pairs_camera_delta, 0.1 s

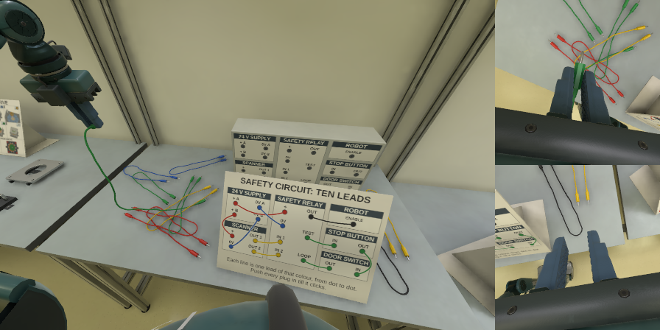R 462 82 259, 7 44 89, 99 10 -12, 24. L -394 -108 458, -2 62 79, 100 -5 6, 11. Base. Head 9 39. Camera 590, 0 -78 -62

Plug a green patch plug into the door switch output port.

R: position x=+0 y=+0 z=+0 | L: position x=+0 y=+0 z=+0 rotation rx=+0.0 ry=+0.1 rz=+0.0 grip=-11 | base forward=+1 left=-3 turn_left=-0.9
